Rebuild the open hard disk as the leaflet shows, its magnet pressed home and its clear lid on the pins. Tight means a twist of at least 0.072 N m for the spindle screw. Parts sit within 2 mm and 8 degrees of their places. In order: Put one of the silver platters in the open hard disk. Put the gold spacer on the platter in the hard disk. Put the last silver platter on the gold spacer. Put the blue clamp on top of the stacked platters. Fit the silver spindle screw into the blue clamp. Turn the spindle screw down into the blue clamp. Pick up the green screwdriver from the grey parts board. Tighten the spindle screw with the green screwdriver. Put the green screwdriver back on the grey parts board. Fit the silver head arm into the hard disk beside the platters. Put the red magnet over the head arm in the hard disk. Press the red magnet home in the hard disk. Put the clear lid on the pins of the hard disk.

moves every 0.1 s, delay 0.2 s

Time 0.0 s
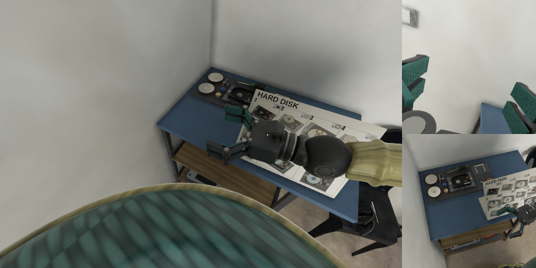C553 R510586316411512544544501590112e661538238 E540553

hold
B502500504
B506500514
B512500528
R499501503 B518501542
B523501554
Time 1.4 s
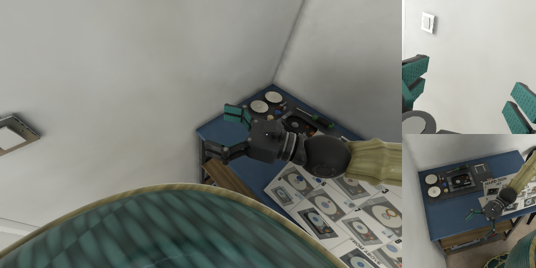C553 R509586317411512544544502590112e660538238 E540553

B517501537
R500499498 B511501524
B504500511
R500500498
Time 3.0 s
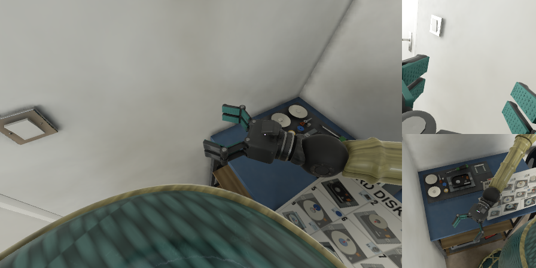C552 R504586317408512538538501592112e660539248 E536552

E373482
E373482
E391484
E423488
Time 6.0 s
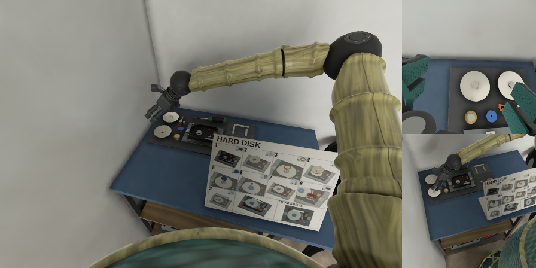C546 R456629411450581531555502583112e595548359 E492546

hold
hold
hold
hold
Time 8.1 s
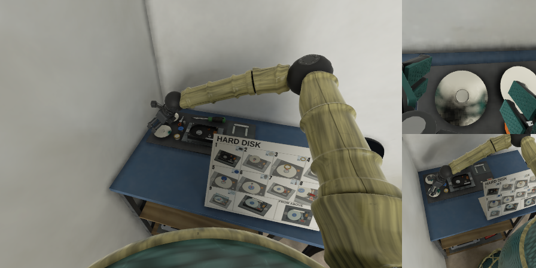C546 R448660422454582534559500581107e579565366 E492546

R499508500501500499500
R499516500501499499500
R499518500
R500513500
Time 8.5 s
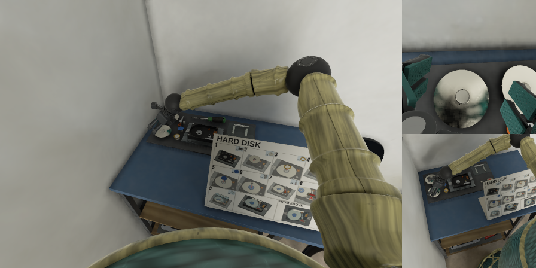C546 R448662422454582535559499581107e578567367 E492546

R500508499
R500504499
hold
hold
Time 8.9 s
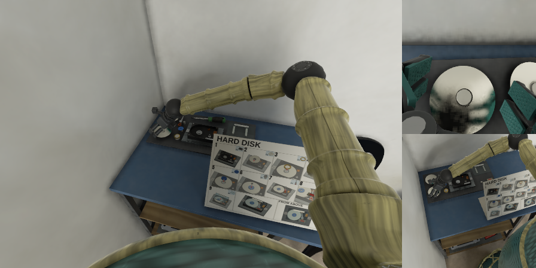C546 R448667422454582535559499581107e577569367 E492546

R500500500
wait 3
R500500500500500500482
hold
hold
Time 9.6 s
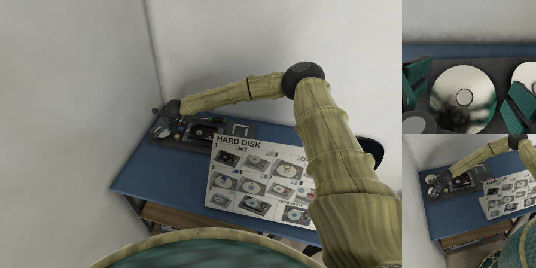C546 R448668422454582535559498581107e577569367 E492546

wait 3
R500500499500500500496
hold
R500498500
R500496500
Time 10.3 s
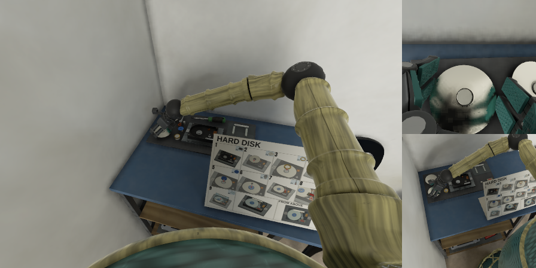C546 R448668422454582535559499581092e577569367 E492546

R499492500
R501490499500501500500
R511490499499506501500
R523491499499513502500
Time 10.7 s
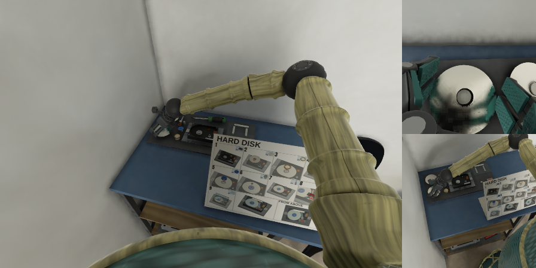C546 R448665422454582535559499581092e578568367 E492546

R536490499498520502500
R545488498497525502500e536501491
R551487498497528503500e540505489
R554488498498530503500
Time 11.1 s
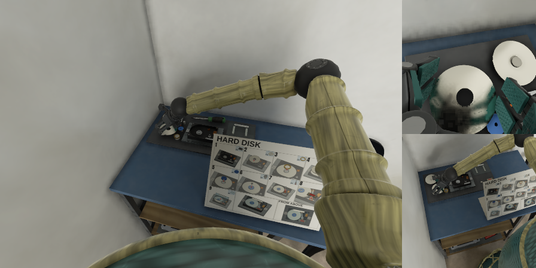C546 R462661421462582544579503562092e590567364 E492546

R556489498499531504500
R555491497499531504500
R552493497499529503500
R546496498499525502500
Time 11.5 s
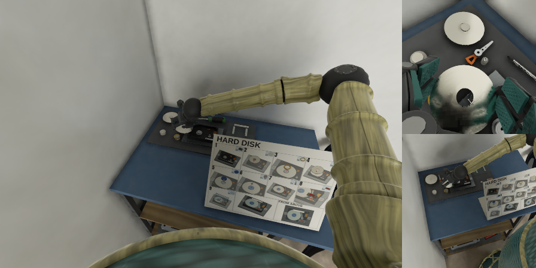C546 R486656419480581556597510521092e606569358 E492546

R533503499499519502500
R520507499500514501500
R509506499
R502503500500502500500
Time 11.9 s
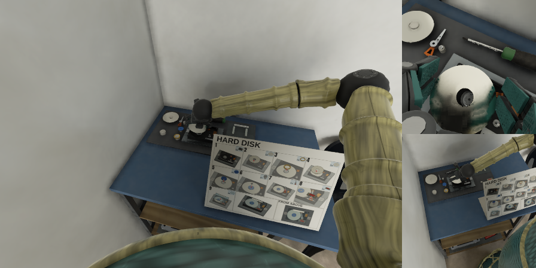C546 R500656418494580559599514492092e613570354 E492546

R500500500
hold
R500501499
R499508499499501499500
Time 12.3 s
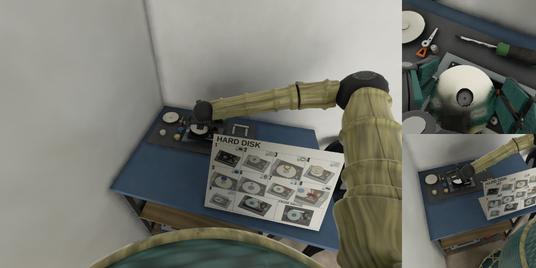C546 R501657418495580559599514490092e614571354 E492546

R499515499498501499500
R499514500498501500500
R500509500
R500504499
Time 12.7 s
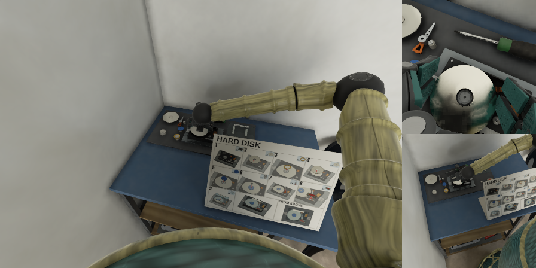C546 R501662418496582558599513489092e612573355 E492546

R500503499
hold
hold
R499500500
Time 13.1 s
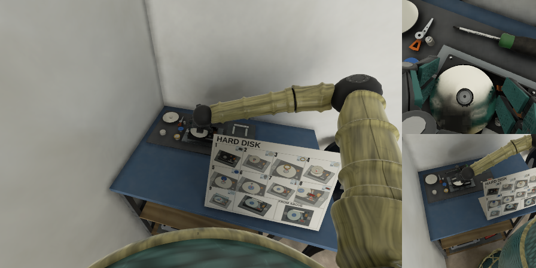C546 R501663418496582557598513489092e612574355 E492546

hold
R499500500500500500511
hold
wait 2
R500499500
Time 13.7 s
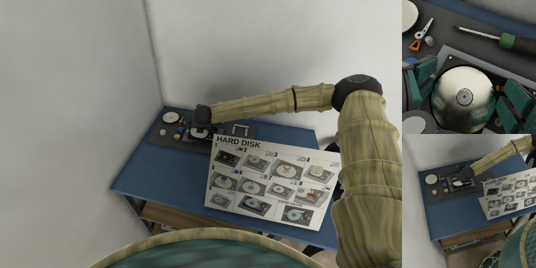C546 R501663418496582557598513489103e612574355 E492546

R500496500
R500492500
R500486499e504495498
R500483499e503494498
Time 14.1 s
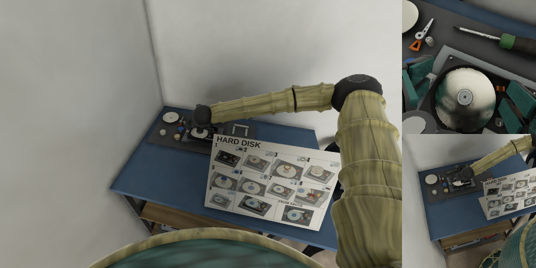C546 R501663418496582557598513489103e612573355 E492546

R500488500e501495499
hold
hold
hold
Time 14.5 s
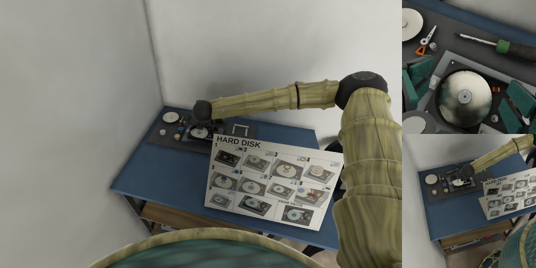C546 R501657418496582557598513489103e613571354 E492546

hold
hold
R491499498500494499460
R481498495500488497460
R471498493501482496460
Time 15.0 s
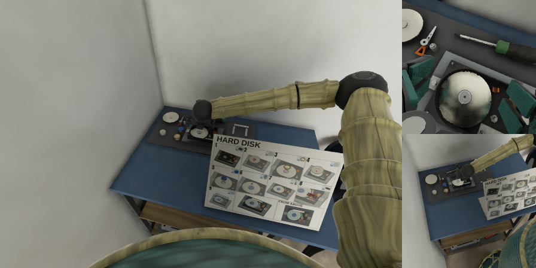C546 R501657418495582557599513489103e613571354 E492546

R465498491501478496463
R461498491501476496500
R459497491502475495500
R462499491502476495500
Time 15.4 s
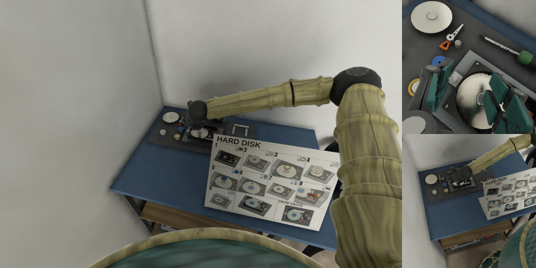C546 R488657415484582555598507518044e606567358 E492546

R466501491502478496500e484497506
R475502493502483498500e489500504
R485504496501489499500
R493502499
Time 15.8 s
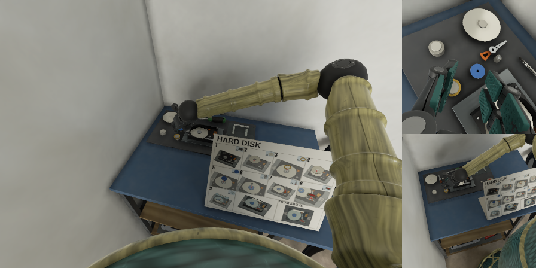C546 R473656412472582550587500549045e598565361 E492546

R497500500500498500500
hold
hold
hold
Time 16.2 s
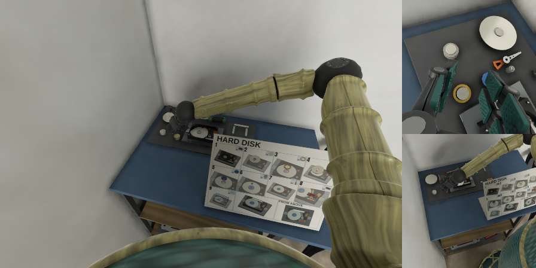C546 R470657411469582548583499556045e597564361 E492546

R500500499
hold
hold
R500500500
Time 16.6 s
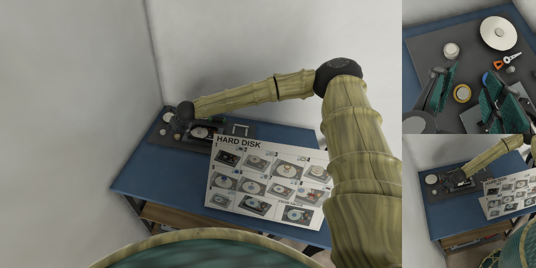C546 R470657411469582548583499556045e597564361 E492546

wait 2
R500509500
R499517500
R499518500
R500514499
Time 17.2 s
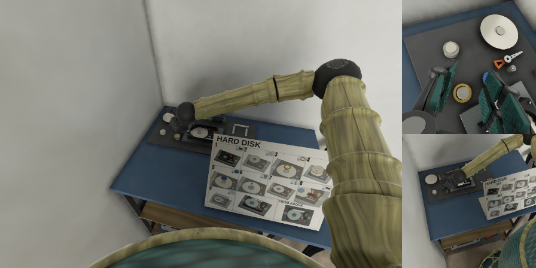C546 R470661411469582548583499556045e596567362 E492546

R500508499
R500504500
hold
hold
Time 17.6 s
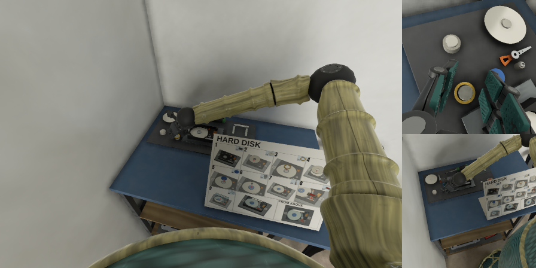C546 R470665411469582548583499556045e595569362 E492546

hold
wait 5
R499499500500501500479
hold
hold
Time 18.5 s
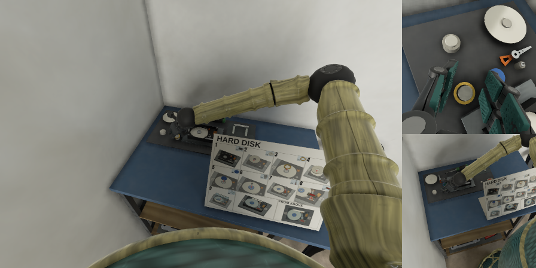C546 R470665411469582548583499555045e595569362 E492546

hold
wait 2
R500498500
R500496500500500500490
R500493500
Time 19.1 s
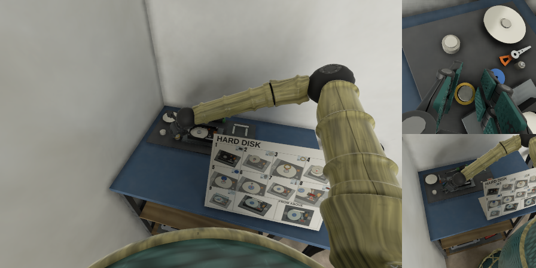C546 R470665411469582548583499555031e595569362 E492546

R501490500
R510486502500503500500
R521484504500508500500
R536484507499512500500
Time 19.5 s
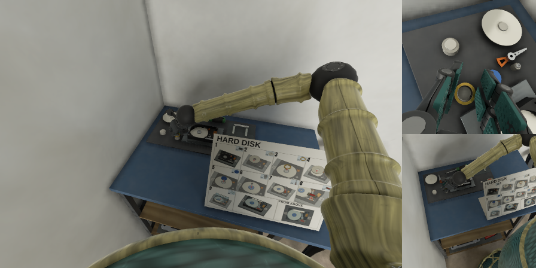C546 R470661411469582549584499555031e596567362 E492546

R547486510499515500500
R550490511500516500500e532498486
R546497509500515499500e527502488
R533504507500512499500
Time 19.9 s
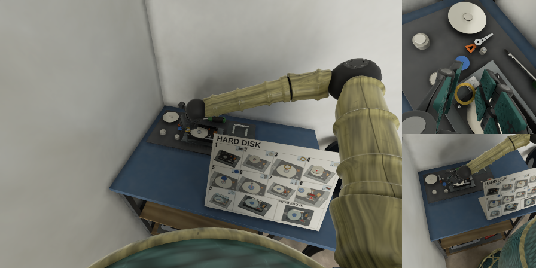C546 R489655415480582554594500535031e609564356 E492546

R520509504500508499500
R508508501500504499500
hold
R500500500
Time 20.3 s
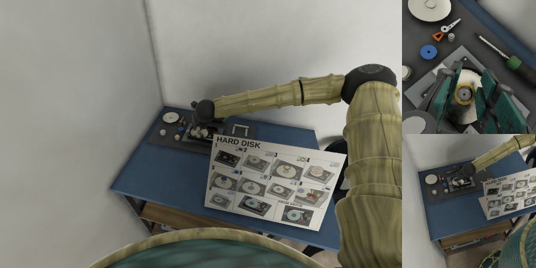C546 R500658417488582555597499523031e614566353 E492546

hold
hold
R499502500
R499504499
R499506499
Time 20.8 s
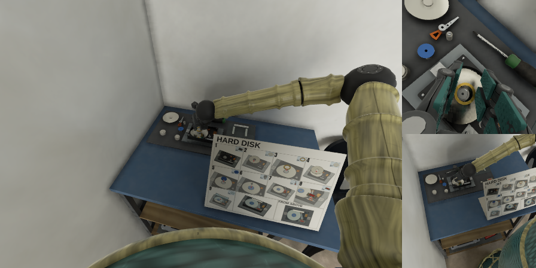C546 R500658417488582556597499523031e614566353 E492546

R500506499
R500505500
R500505500
R499505499
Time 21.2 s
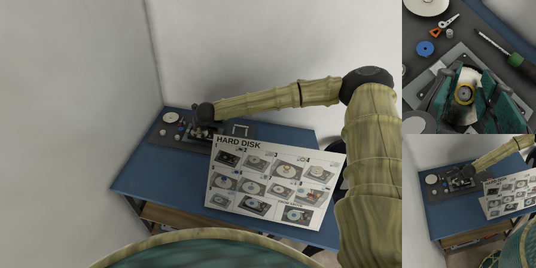C546 R500661417488582556597499523031e614567354 E492546

R499505499
R499503500
hold
R500500500
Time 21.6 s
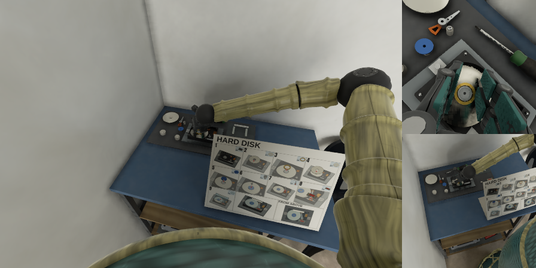C546 R500663417488582556597499523031e613568354 E492546

hold
R500500500501500500510
hold
hold
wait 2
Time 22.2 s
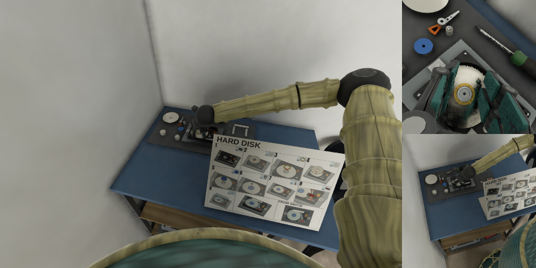C546 R500663417488582556597499523041e613569354 E492546

R499497499
R499494499500500500503
R500489500
R500484500
R500486500
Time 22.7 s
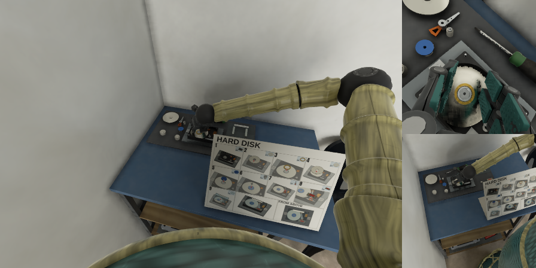C546 R500660417488582556597499523044e614567354 E492546

R500493500
hold
R500500500
R500500500500500500540
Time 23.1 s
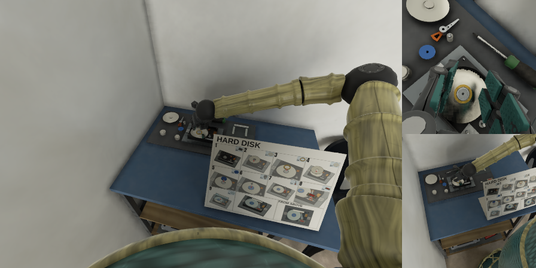C546 R500657417488582556597499523044e614565353 E492546

R494500504500498500540
R484500511500495500540
R473501520500491500540
R465501527500488500520
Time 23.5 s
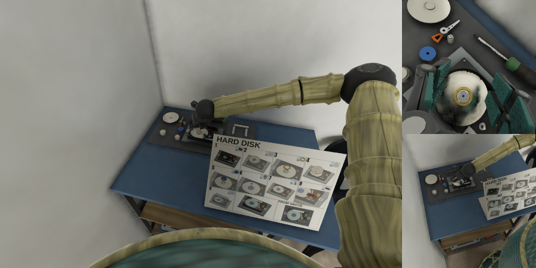C546 R497657419486582556596499527087e612565355 E492546

R459501532501486500500e470503513
R456501534501485501500e465506514
R455502535501484501500e462507514
R454501536501484501500
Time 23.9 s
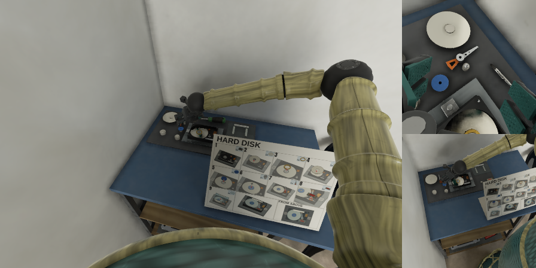C546 R481657432475582552589499545107e598565361 E492546

R456503533501485501500
R460503530501487501500
R469504525501489501500
R479504517501492501500
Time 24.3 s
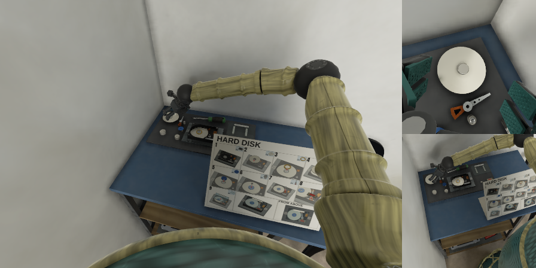C546 R463659447464582545578499563107e581568366 E492546

R488504509501496501500
hold
R499500501
hold
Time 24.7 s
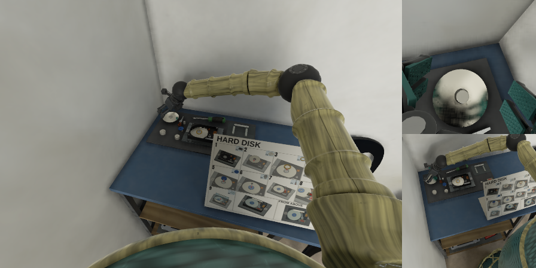C546 R457660452460581543573499569107e575571367 E492546

hold
R500506499
R499514499
R499518499
R500516499
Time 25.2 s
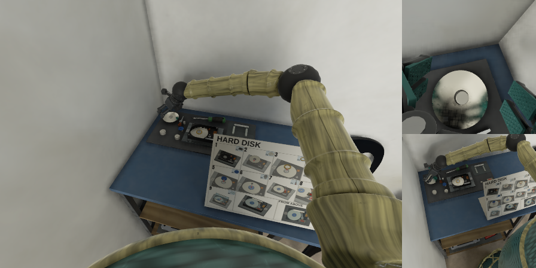C546 R457662452460581543573499569107e575573368 E492546

R500510499500499500500
R499505500
hold
hold
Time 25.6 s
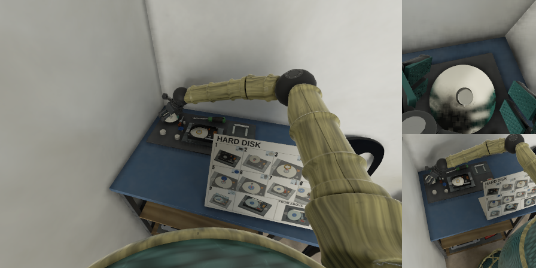C546 R457668452460581543572499569107e574576368 E492546

hold
R500499499
R500499499500501500482
hold
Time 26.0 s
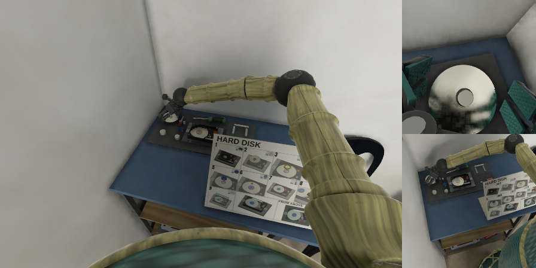C546 R457668452460581543572499569107e574576368 E492546

hold
hold
hold
R500499500500500500493
R500499500500500500504
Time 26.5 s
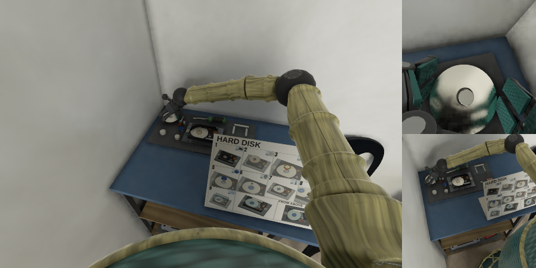C546 R457668452460581543573499569094e574576368 E492546

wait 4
R499498500
R499496500
R500492500
R501490498
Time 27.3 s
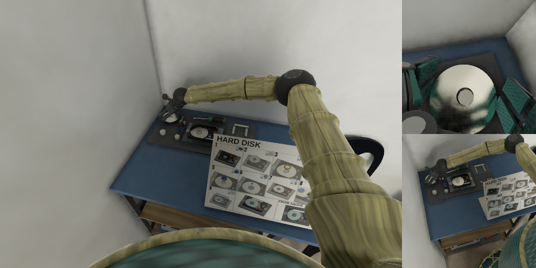C546 R457667452460581543573499569094e574575368 E492546

R509490492499504500500
R520492485499509501500
R531491478499513502500e533489493
R539489472498516502500e539492491
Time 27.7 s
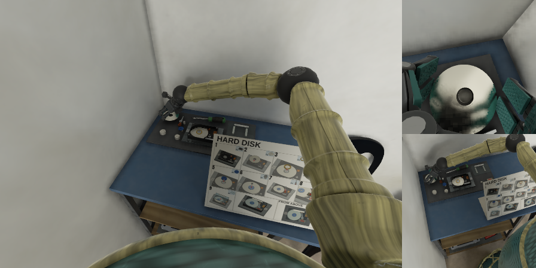C546 R459664450462581544576500566094e579571367 E492546

R543489468498519502500e543492488
R545490466498520502500e544494486
R546490465498521502500e542496485
R546491467498521502500e541498484
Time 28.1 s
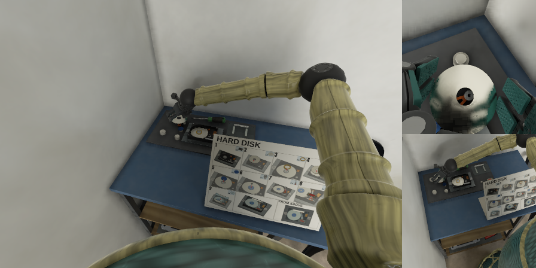C546 R476659437471580552589504545094e597568361 E492546

R544495469498519502500
R539499472499517502500
R528504479499513501500
R517508487499509500500
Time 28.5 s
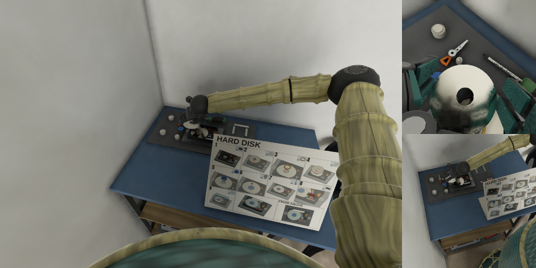C546 R494656423483580557598509517094e613568354 E492546

R507507494500505500500
hold
hold
hold
